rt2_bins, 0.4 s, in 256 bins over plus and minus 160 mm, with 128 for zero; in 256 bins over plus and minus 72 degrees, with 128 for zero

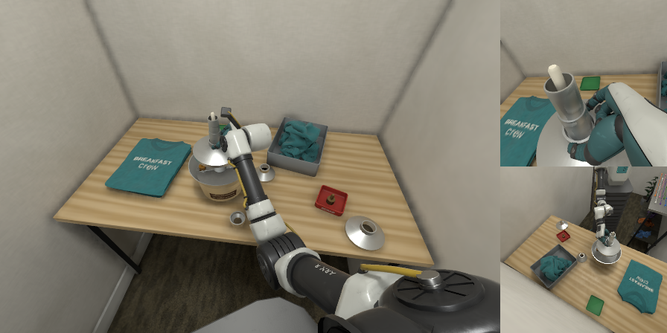R 667 -161 262, 42 62 -66, 83 -56 0, 33, tips 15 14 124, 15 78 125, 6 45 63, -10 43 56, -22 42 51. Base. Head -23 46. Camera 67 -35 751, 64 -27 -72, -39 -92 0

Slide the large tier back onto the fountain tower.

0 128 128 111 128 128 128 210 128 128 128 128 128 128 128 128 128 128 128 128 128 128 128 128 128 128 128 128
